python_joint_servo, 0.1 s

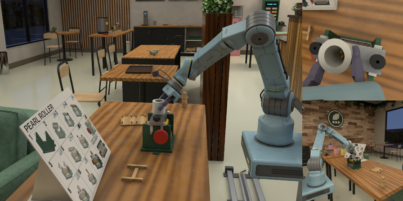R joints -66 38 -76 126 92 53 67, 557 115 167, 65 25 -71, 35 -94 -1, 48. Torso joints 497. Base. Camera 399 1388 547, 14 -95 -27, -99 -14 0
arm.servo_j([-1.153, 0.656, -1.322, 2.207, 1.605, 0.917, 1.164])
arm.gripper.move(0.048)
torso.move(0.497)
base.move(0.000, 0.000, 0.000)

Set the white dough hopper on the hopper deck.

arm.servo_j([-1.145, 0.664, -1.314, 2.213, 1.622, 0.924, 1.145])
arm.gripper.move(0.038)
